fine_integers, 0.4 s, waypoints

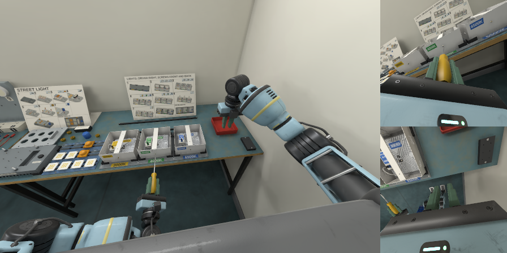R 558 -259 219, 0 1 -100, 0 -100 -1, 20. L 407 121 45, 100 -1 0, 0 -77 -64, 25. Base. Head -8 42. Camera 112 -12 637, 74 -10 -67, -14 -99 0
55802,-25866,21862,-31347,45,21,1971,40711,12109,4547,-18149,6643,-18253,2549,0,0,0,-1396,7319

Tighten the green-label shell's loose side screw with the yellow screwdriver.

55778,-25853,21809,-31353,42,35,1971,40646,12213,4441,-23232,-2495,-23246,45,-14,-1,0,-1414,7299
